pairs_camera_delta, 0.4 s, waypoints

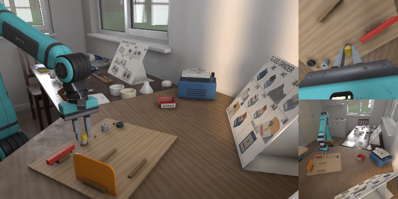R -217 118 720, 4 95 31, -78 22 -58, 23. Base. Camera 414, 0 -93 -36

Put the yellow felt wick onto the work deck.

position x=+19 y=-49 z=+1 rotation rx=-0.2 ry=-1.4 rz=-0.6 grip=-22 | base forward=+0 left=+0 turn_left=+0.0
